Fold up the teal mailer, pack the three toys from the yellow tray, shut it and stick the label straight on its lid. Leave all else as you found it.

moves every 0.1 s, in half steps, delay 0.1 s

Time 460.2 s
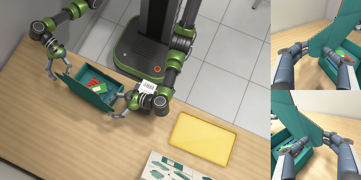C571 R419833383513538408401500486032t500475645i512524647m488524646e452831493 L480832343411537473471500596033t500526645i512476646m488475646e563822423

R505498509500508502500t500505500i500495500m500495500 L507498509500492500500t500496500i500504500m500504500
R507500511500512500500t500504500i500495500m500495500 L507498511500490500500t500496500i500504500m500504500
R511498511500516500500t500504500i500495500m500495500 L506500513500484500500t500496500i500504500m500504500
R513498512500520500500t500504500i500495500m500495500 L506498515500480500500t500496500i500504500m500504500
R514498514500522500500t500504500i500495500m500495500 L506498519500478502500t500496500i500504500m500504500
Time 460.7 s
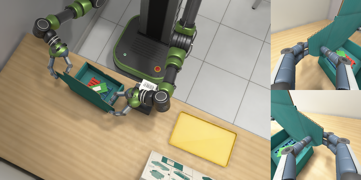C571 R420833384504538407400500496019t500481645i512517647m488518647e457834498 L482833345414538465462500593022t500520645i512481646m488480646e564827429

R514498514498522500500t500502500i500495500m500498500 L506496519500478502500t500496500i500504500m500505500
R511498509498516500500t500499500i500494500m500500499 L504498515500484502500t500501500i500504500m500499500
Ri500494500 L503498508i500504500m500499500
Ri500494500 L501498504500496500500i500504500
Ri500494500m500499500 Li500504500
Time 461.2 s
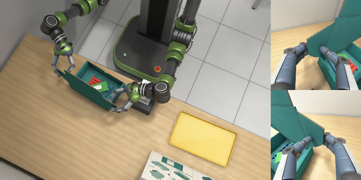C571 R422832386494537407400500506016t500481645i512509647m488518647e462836502 L482832347418537456453500588019t500519645i512487646m488479647e566830435

Rt500504498i500497498m500497499 Li500504500
R504498503500504500500t500515494i500490495m500489496 L499498504500498500500i500504500
R515500506500520500500t500524489i500483491m500482493 L498500516500482500500t500496499i500503499m500505499
R527500508500538502500t500524488i500482491m500480492 L496502528498462500500t500486495i500510496m500513496
R537502511498552502500t500519491i500482491 L497502540498448502500t500477489i500517491m500520492
